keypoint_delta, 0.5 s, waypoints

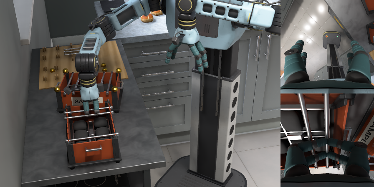R -219 875 1330, -1 100 7, -17 -7 98, 0, tips 19 -7 107, 19 7 107, -19 7 107, -19 -7 107. L 137 664 1308, 0 100 0, -83 0 56, 112, tips 19 66 131, 19 -66 131, -19 -66 131, -19 66 131. Base. Camera 960, -2 51 86, 100 4 0

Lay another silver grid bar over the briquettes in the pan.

R500500500502500492498499508t500495500i500505500m500505500r500495500 L500500501499500499499500499 B500501500
